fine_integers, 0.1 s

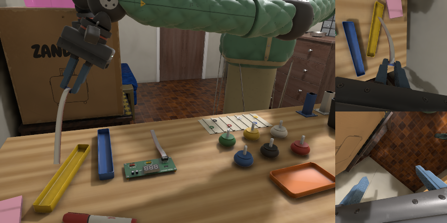R 536 -664 1029, 0 0 -100, 1 100 0, 110. L 948 -430 1039, 32 -38 -87, 23 -86 46, 16. Camera 1380 -53 1216, -87 -28 -41, -31 95 2
53562,-66427,102888,99,31405,-9,11000,94788,-43036,103935,26432,4169,3629,1601

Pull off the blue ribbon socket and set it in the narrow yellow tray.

53580,-66411,102883,122,31415,-23,11000,94652,-43168,101301,26444,3639,3765,0
